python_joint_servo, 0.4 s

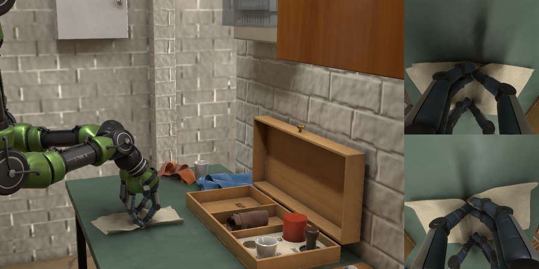R joints -31 -4 98 -22 -61 -142, 451 -38 18, -2 2 -100, -100 3 2, 0, tips 0 -7 145, 12 7 147, -12 4 147. L joints -28 -5 99 -18 -59 -149, 453 53 18, -2 -2 -100, 100 -3 -2, 0, tips 0 9 145, 12 -2 146, -12 -2 147. Torso joints 692. Base. Camera 109 -1396 586, 35 91 -23, 93 -36 0
right.servo_j([-0.537, -0.077, 1.715, -0.382, -1.066, -2.478])
right.gripper.move(0.000)
right.move_thumb(0.000, -0.007, 0.145)
right.move_index(0.012, 0.007, 0.147)
right.move_middle(-0.012, 0.004, 0.147)
left.servo_j([-0.486, -0.093, 1.733, -0.310, -1.033, -2.607])
left.gripper.move(0.000)
left.move_thumb(0.000, 0.009, 0.145)
left.move_index(0.012, -0.002, 0.146)
left.move_middle(-0.012, -0.002, 0.147)
torso.move(0.692)
base.move(0.000, 0.000, 0.000)

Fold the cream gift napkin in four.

right.servo_j([-0.538, -0.079, 1.755, -0.378, -1.105, -2.494])
right.move_thumb(0.000, 0.018, 0.131)
right.move_index(0.012, -0.012, 0.137)
right.move_middle(-0.012, -0.017, 0.136)
left.servo_j([-0.485, -0.096, 1.777, -0.303, -1.071, -2.622])
left.move_thumb(0.000, -0.014, 0.132)
left.move_index(0.012, 0.012, 0.138)
left.move_middle(-0.012, 0.018, 0.136)
